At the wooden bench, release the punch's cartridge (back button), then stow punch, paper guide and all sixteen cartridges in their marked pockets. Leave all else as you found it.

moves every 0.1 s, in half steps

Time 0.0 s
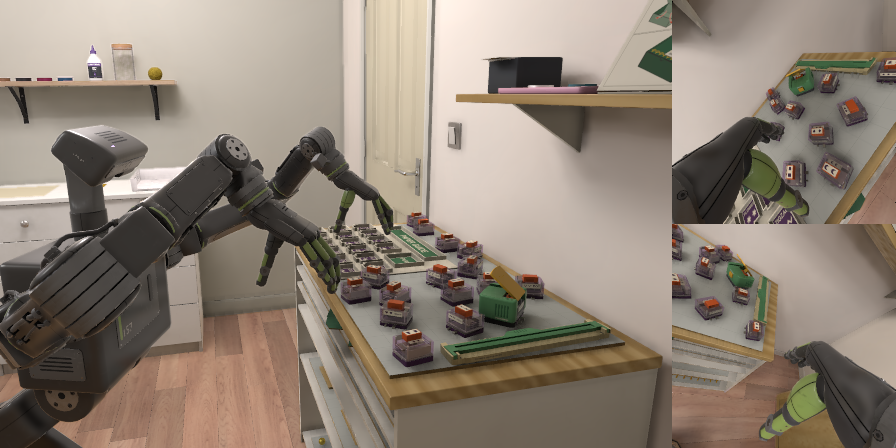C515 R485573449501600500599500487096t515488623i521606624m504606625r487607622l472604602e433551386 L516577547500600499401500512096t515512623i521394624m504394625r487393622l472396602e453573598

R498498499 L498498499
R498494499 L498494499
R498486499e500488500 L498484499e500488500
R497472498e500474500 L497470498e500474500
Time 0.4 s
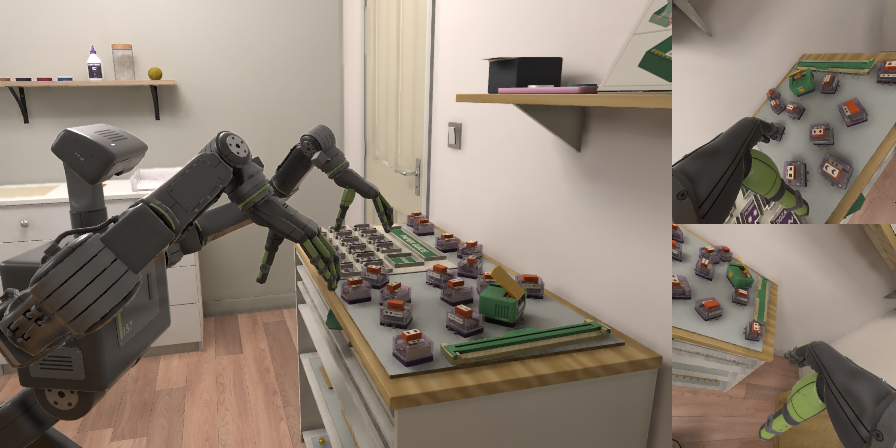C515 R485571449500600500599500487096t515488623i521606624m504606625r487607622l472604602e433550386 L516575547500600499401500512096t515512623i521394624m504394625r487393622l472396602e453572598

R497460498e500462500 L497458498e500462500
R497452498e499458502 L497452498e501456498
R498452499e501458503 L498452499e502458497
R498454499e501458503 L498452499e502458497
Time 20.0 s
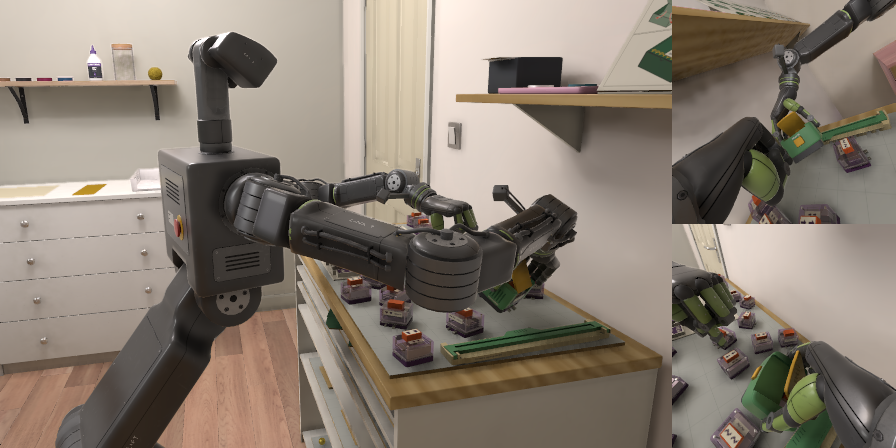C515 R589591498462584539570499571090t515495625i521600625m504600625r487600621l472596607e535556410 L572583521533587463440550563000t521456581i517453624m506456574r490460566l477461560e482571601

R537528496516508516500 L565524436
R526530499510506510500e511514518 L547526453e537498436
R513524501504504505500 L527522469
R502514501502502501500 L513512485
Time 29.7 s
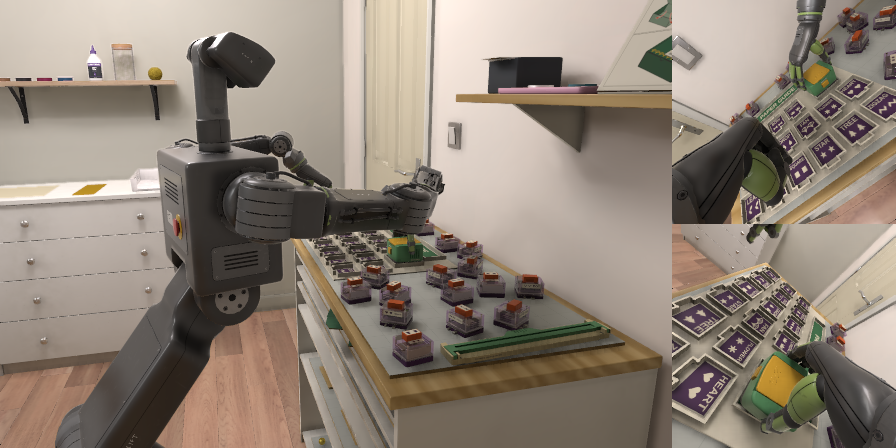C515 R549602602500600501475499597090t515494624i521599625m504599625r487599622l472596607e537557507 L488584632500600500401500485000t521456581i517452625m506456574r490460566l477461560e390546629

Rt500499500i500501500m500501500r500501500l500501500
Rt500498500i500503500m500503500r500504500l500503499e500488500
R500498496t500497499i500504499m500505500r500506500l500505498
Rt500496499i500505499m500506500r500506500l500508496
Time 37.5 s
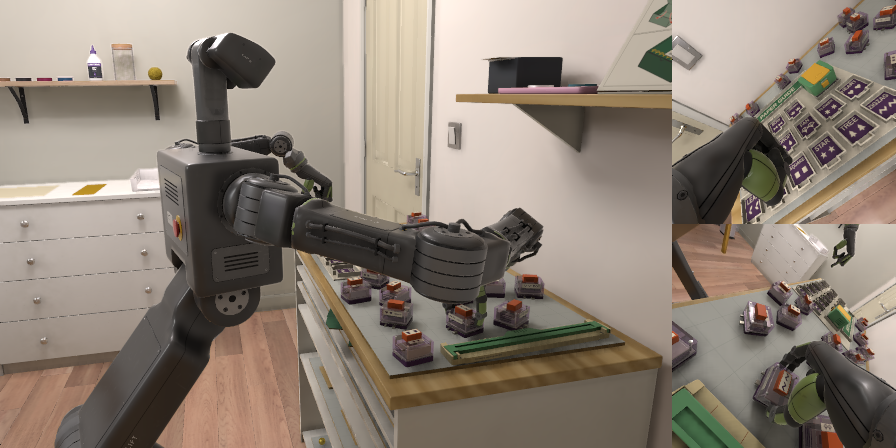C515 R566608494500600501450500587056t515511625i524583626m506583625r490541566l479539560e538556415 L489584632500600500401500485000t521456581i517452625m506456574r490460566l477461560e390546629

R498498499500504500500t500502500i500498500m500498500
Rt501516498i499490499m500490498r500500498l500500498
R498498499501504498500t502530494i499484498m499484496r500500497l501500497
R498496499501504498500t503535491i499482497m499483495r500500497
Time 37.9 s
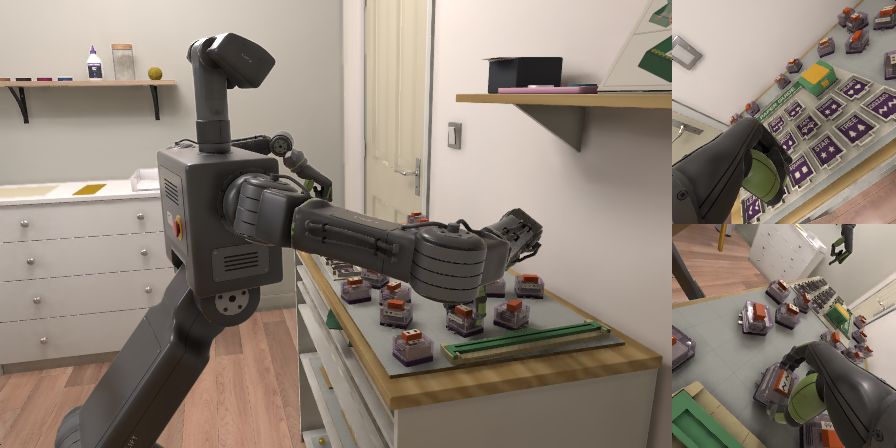C515 R566608495500600501453500588053t515513624i524581625m506581625r490540564l479539558e538555414 L489584632500600500401500485000t521456581i517452625m506456574r490460566l477461560e390546629

R498492499500504500500t502532492i499484497m499484496r500500497l501501497
R499478502t502531493i498482497m500482496r500500497
R497462510t502528494i499484498m500484497r500500497l500500498
R488444532498502499500t501524496i499487499m500487498r500500497l500500498
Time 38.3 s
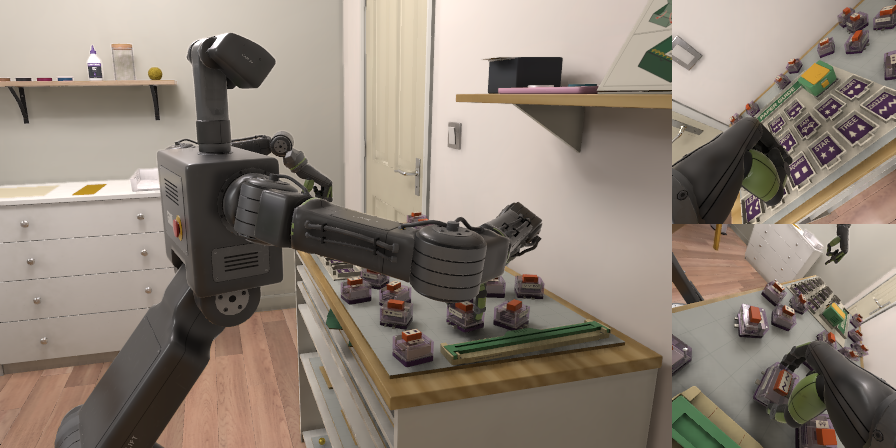C515 R566604495500600501454499589052t515513624i524580625m506580625r490540561l479540555e538555414 L489584632500600500401500485000t521456581i517452625m506456574r490460566l477461560e390546629

R482436556496504500500t501519497i499489499m500489498l500500498
R476446578496506502500t501516498i499491499m500491498r500501497l500501498
R468462592496508502500t501513498i499492499m500492498l500501498e534486561
R460478597495508501500t500513499i499493500e532486565
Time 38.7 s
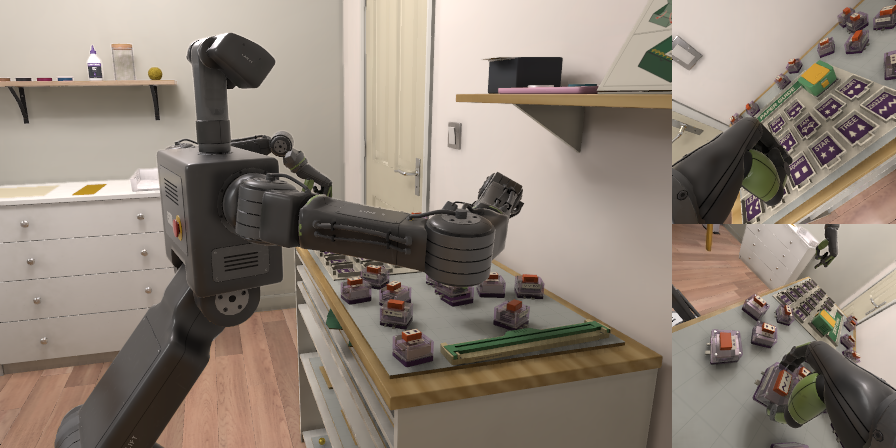C515 R561594511499600498458502591053t515512624i524580625m507580625r490540557l478541552e544552424 L489584632500600500401500485000t521456581i517452625m506456574r490460566l477461560e390546629

R456486597496506500500t501516498i499492499r500501499l500501499e530492572
R452492597497506501500t501520497i499490499m499490498e527498578
R449494593497508501500t501523497i499489499m499489498r499502499e523492580
R445500588496508502500e519492575
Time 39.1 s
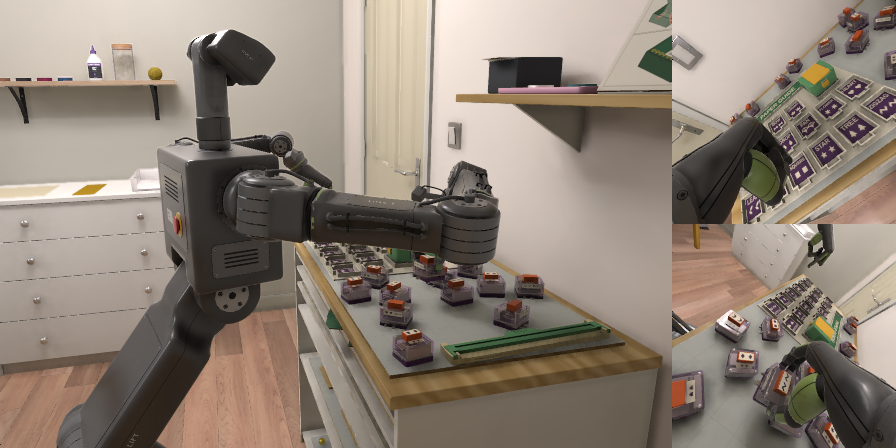C515 R552592532498600494463505593053t515512624i523580625m506580625r490542556l478542551e550550440 L489584632500600500401500485000t521456581i517452625m506456574r490460566l477461560e389545629

R440496588496508502500
R437496586497508501500t501521497
R434492582497506501500
R430500578496506502500
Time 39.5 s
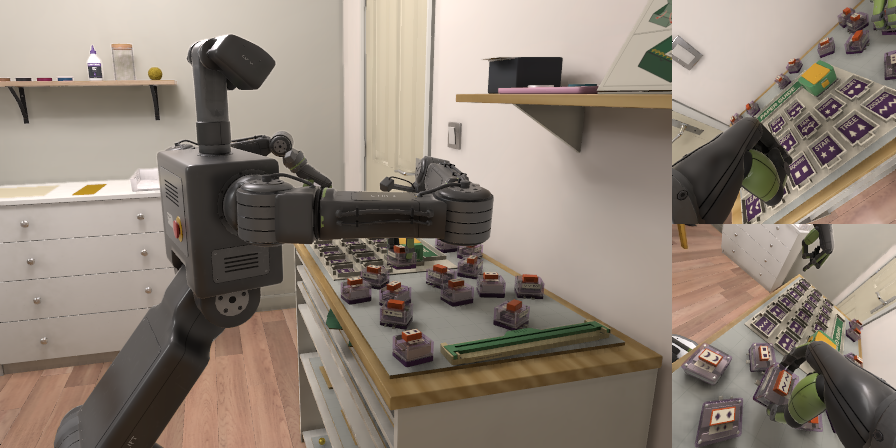C515 R538592551496599491467507594053t515512625i523580626m506580625r490542556l478542551e553549459 L488584632500600500401500485000t521456581i517452625m506456574r490460566l477461560e390547629

R431498576496506502500t501519497i500490499m500490498r500501500e495486585
R427498576497508501500e490482586
R423496574499508502500i500491499e483484590
R421502570499506502500m500491498
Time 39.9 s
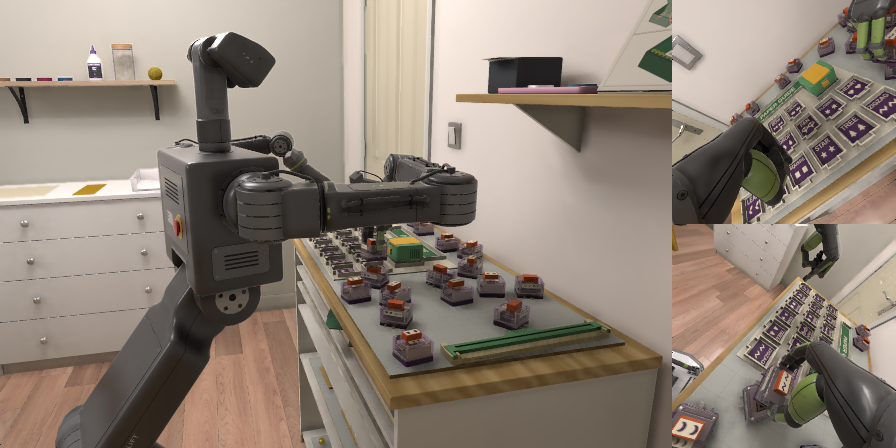C515 R525593566494599488471510595053t515512624i524580626m506580625r490543556l478542551e551546477 L488584632500600500401500485000t521456581i517452625m506456574r490460566l477461560e390546629

R423506566499506502500
R435522553497504501500
R450536538499504502500
R473536519
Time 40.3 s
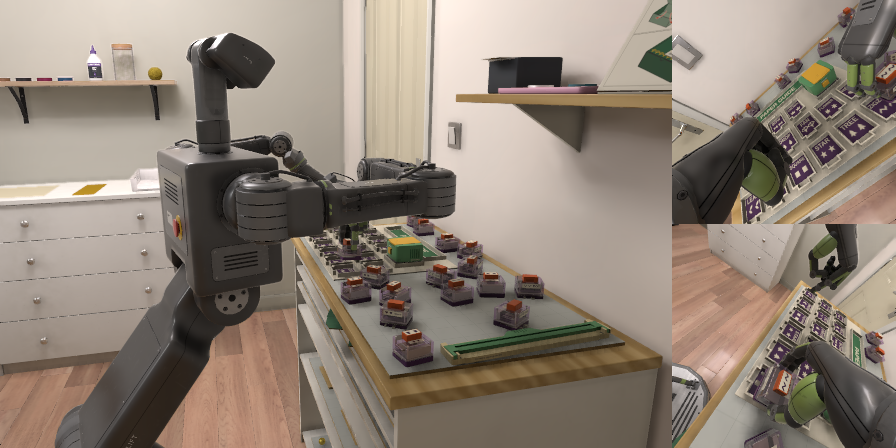C515 R509597580492599486475511596053t515512624i524580626m507580625r490543556l478542551e546547492 L488584633500600500401500485000t521456581i517452625m506456574r490460566l477461560e390546629

R488528505
R497512498
hold
hold
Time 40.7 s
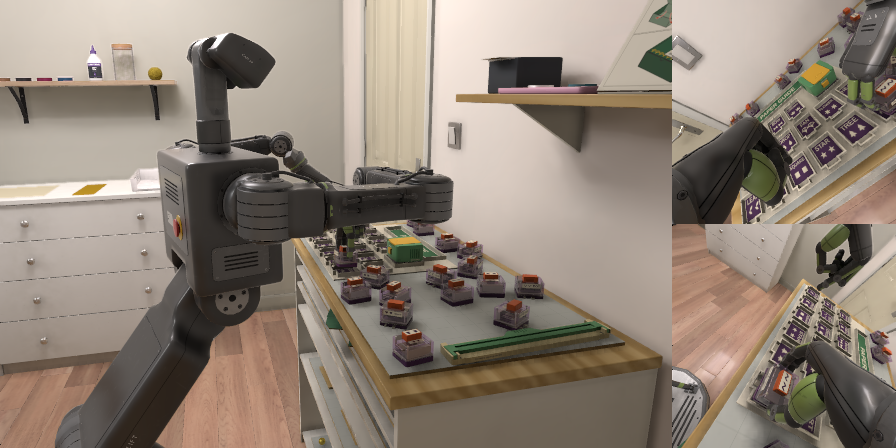C515 R507602581491599487476511596053t515512624i524580626m507580625r490543556l478542551e545549493 L488584632500600500401500485000t521456581i517452625m506456574r490460566l477461560e390546629

hold
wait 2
R500496496
R500496496
hold
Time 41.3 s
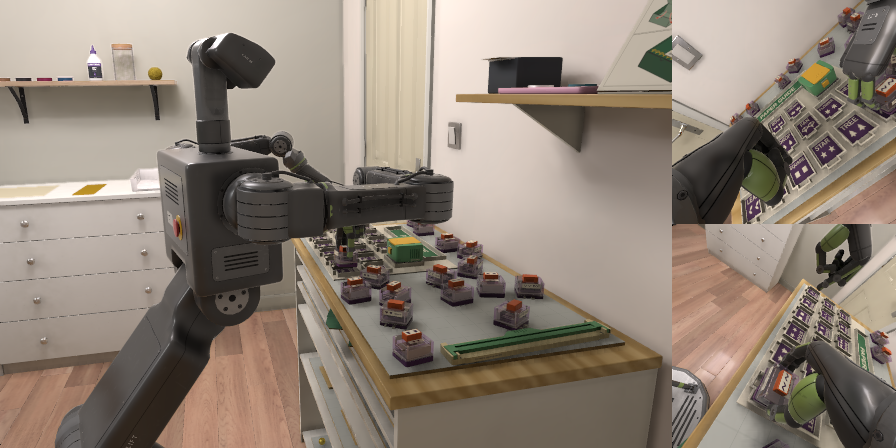C515 R508601581491599487476511596053t515512624i524580626m507580625r490543556l478542551e545549493 L488584632500600500401500485000t521456581i517452625m506456574r490460566l477461560e390546629

hold
R501504498
R503512499500502500500
R505512503
R505506503e498498503
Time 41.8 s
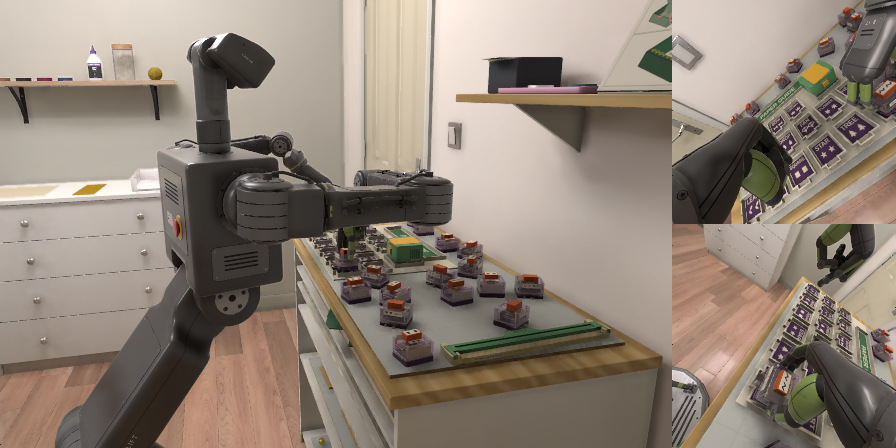C515 R508604581491599487476511597053t515512624i524580626m507580625r490543556l478542551e545551494 L488584632500600500401500485000t521456581i517452625m506456574r490460566l477461560e390546629

R501504498506500497500
R497506494511500493500
R495510488518502489500
R494510487520502489500
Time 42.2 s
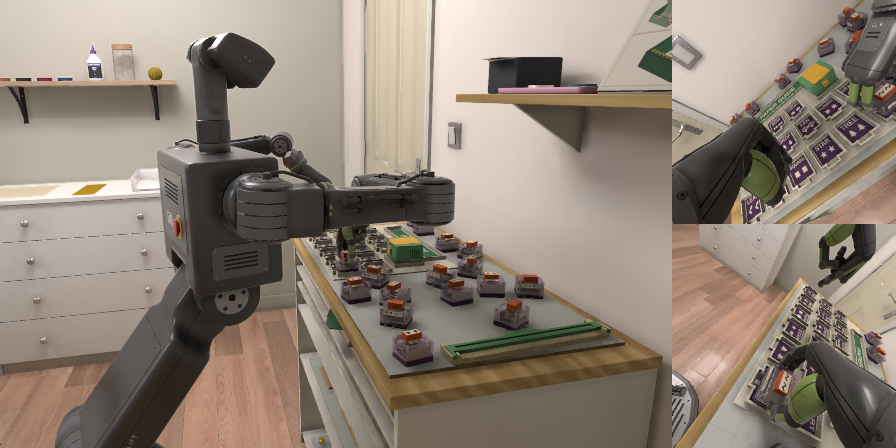C515 R508606581496600494477505597053t515512624i524580626m507580625r490543556l478542551e546551491 L488584632500600500401500485000t521456581i517452625m506456574r490460566l477461560e390546629

R494504490514500492500
hold
R499498497
hold
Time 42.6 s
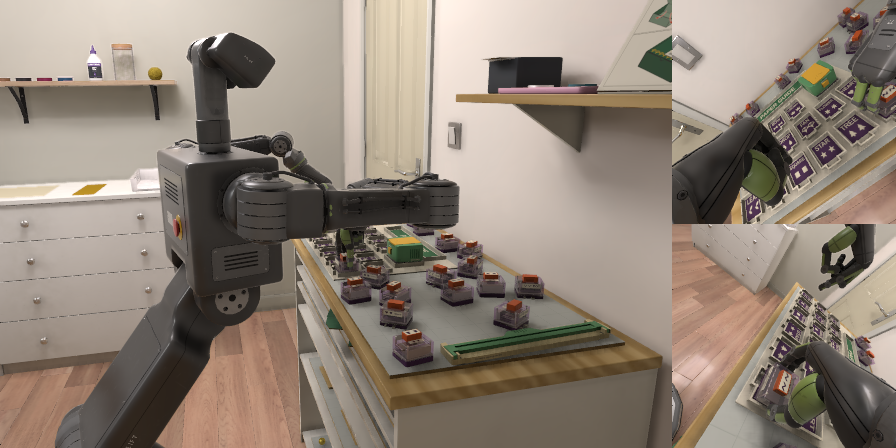C515 R508607581499600500477500597053t515512624i524580626m507580625r490543556l478542551e547551489 L488584632500600500401500485000t521456581i517452625m506456574r490460566l477461560e390546629

Rt501515499i499493499m500493499
R499498497t500505500i500498500m500497500
Rt500499500i500501500m500501500
Rt500497500i500503500m500503500
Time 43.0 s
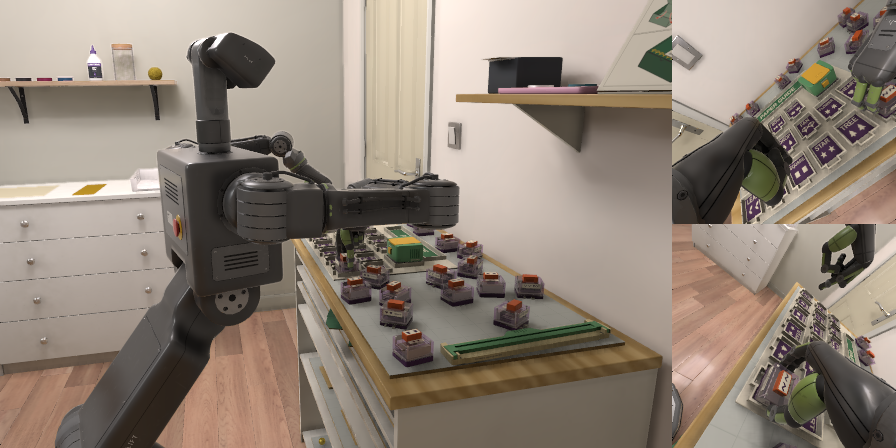C515 R508607581499600500477500597055t515511625i524581626m507581626r490543556l478542551e547551489 L488584632500600500401500485000t521456581i517452625m506456574r490460566l477461560e390546629

R499494497t500496500i500505500m500505500
R499478497t500493500i500508500m500508500r500498503l501498502
R499462495t500495500i500506500m500506500r500499503l501497503
R503448483500496500500t500498500r500498506l500498506
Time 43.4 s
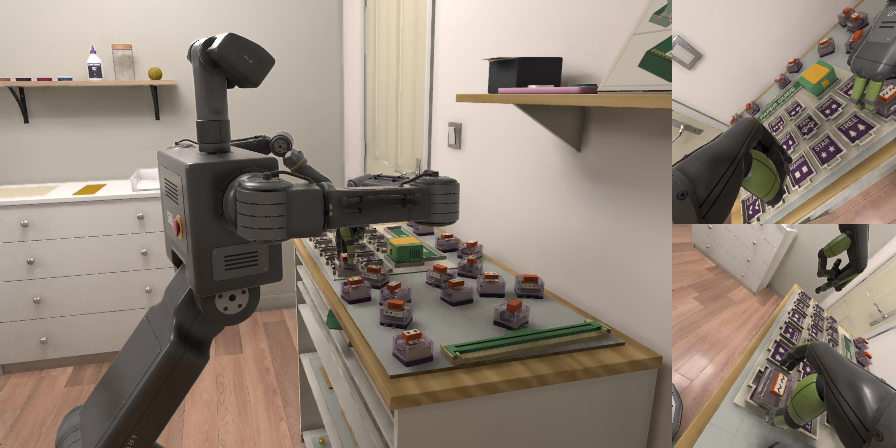C515 R508603580499600500477500597069t515504625i524589626m507589626r490542558l479540553e547549488 L488584632500600500401500485000t521456581i517452625m506456574r490460566l477461560e390546629

R509446468500490500500r500500504l500499505
R518454441500480500500r500500502
R528466415500470500500r500500502l501500502e522488421 Le498500499
R533478399500466500500r500500502l501500502
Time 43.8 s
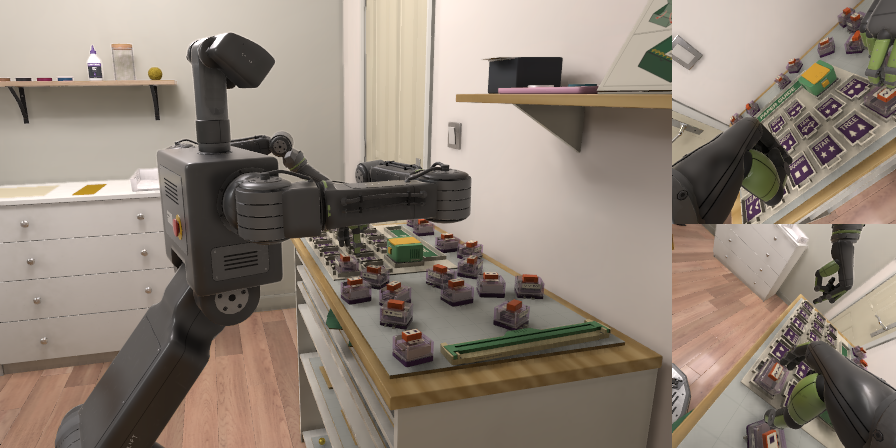C515 R510594572500600500467500594070t515504625i524589626m507589626r490541562l478539558e551545477 L488584632500600500401500485000t521456581i517452625m506456574r490460566l477461560e390546629

R534486393500464500500r500500502
R535494391499462502500r500500502
R534498393499462502500
R534500393500462500500r500499501e495514407
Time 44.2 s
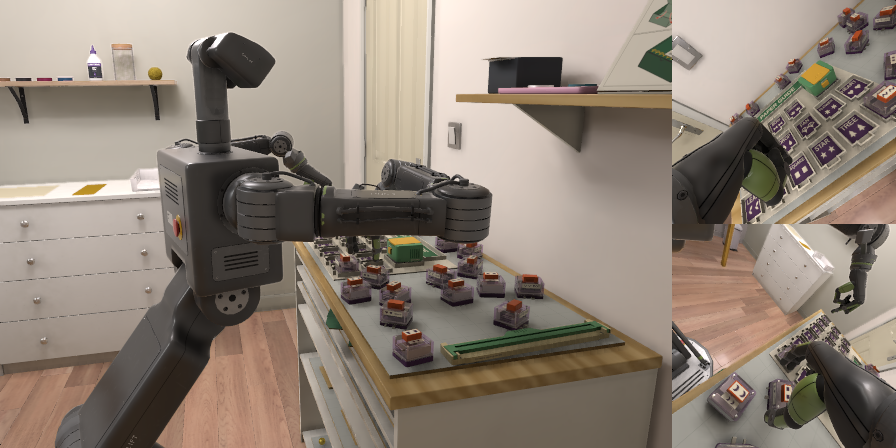C515 R518592549500600501444499583070t515504625i524589626m507589626r490541565l479539559e553549456 L488584632500600500401500485000t521456581i517452625m506456574r490460566l477461560e390546629

R534500393498462499500r500499501
R535500391498462499500
R534502393499462502500
R533508394499464502500
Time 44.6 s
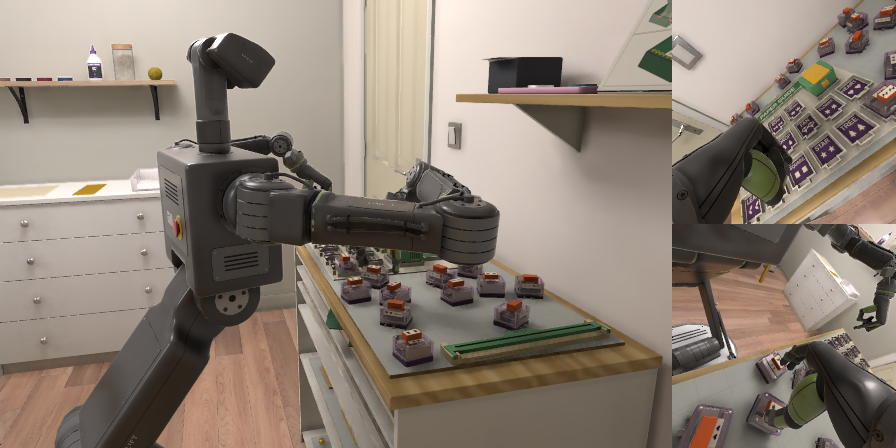C515 R526592524501600501421500561070t515504625i524589626m507589626r490540566l479539559e549551437 L488584632500600500401500485000t521456581i517452625m506456574r490460566l477461560e390546629

R532512401498466499500e478502434
R527516416498472499500e480498447
R521518436497478501500
R513520457497486501500
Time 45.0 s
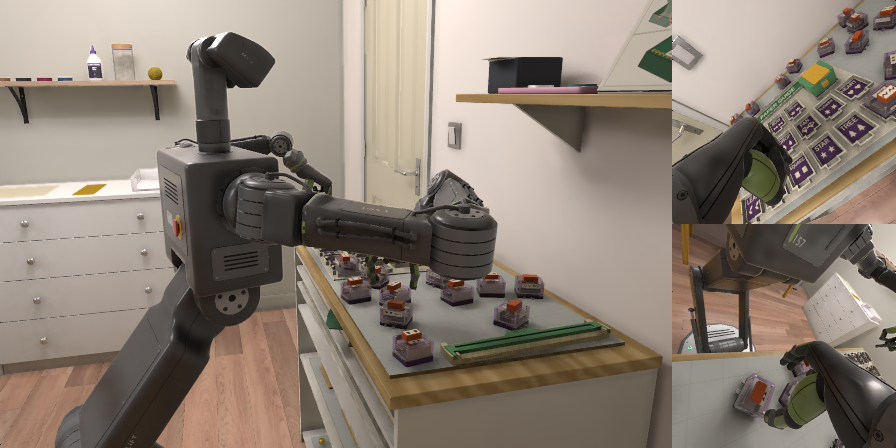C515 R532595507501600501410500544070t515504625i524589626m507589626r490540566l479539559e545552426 L488584632500600500401500485000t521456581i517452625m506456574r490460566l477461560e390546629

R507518476498492499500
R501512489
hold
R499500497500500500500
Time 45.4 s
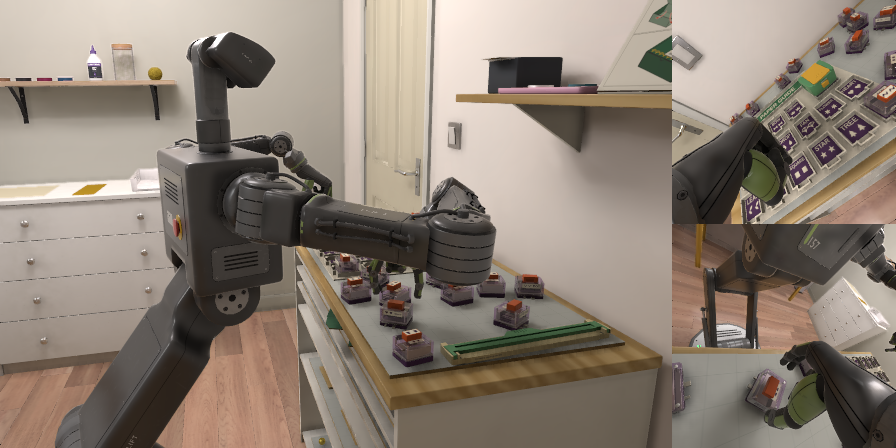C515 R533598504501600501409501540070t515504625i524589626m507589626r490540566l479539559e544553424 L488584632500600500401500485000t521456581i517452625m506456574r490460566l477461560e390546629

R499498497
R499500497
R498512499
R498524499
R497534498
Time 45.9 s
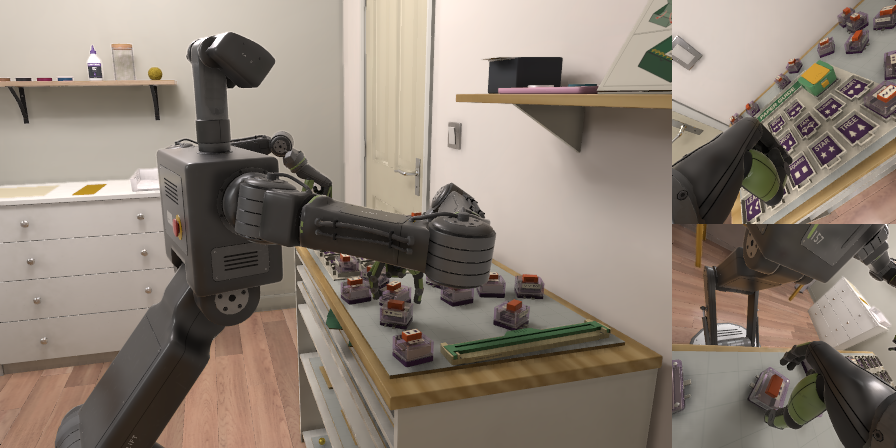C515 R533601504501600500409501540070t515504625i524589626m507589626r490540566l479539559e544554424 L488584632500600500401500485000t521456581i517452625m506456574r490460566l477461560e390546629

R499536497
R499532497
R498522499
R498510499
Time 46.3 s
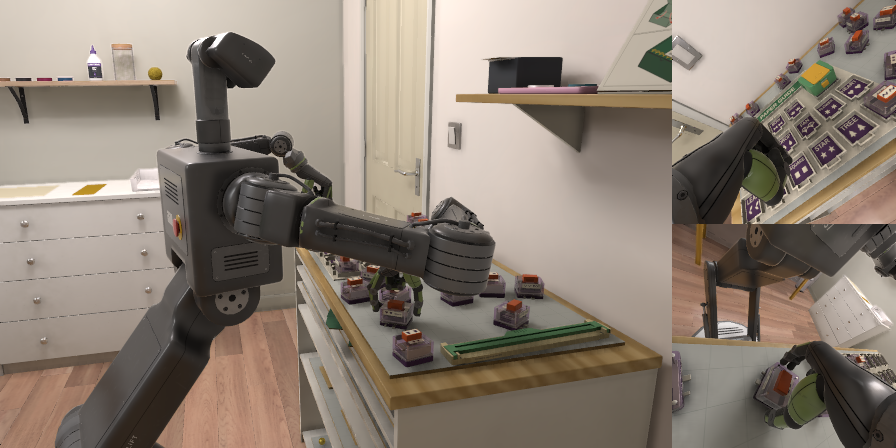C515 R533608504501600501409501540070t515504625i524589626m507589626r490540566l479539559e544557424 L489584632500600500401500485000t521456581i517452625m506456574r490460566l477461560e390546629

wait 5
R497498498
hold
hold
hold
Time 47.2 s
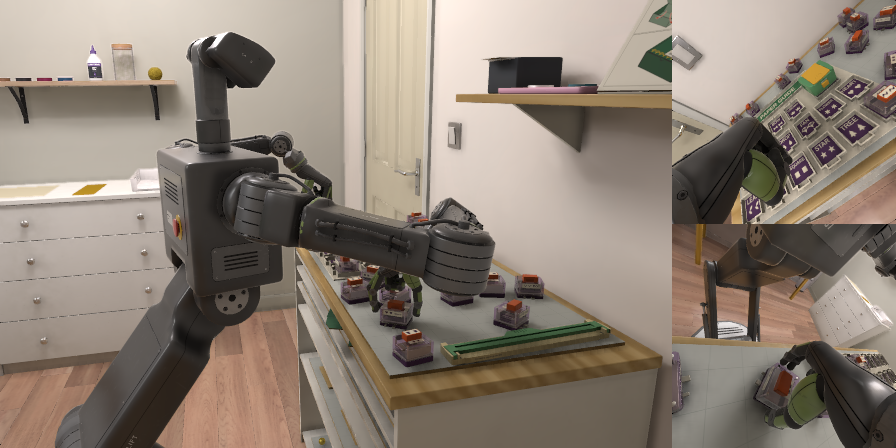C515 R532608504501600501409501541070t515504625i524589626m507589626r490540566l479539559e544557424 L488584632500600500401500485000t521456581i517452625m506456574r490460566l477461560e390546629

Rt500511500i500489500m500489500
R499500497500502500500
R499500497500504500500t501500500i499501500m499499500
Rt501509499i499498500m499496499r500500499l500501499
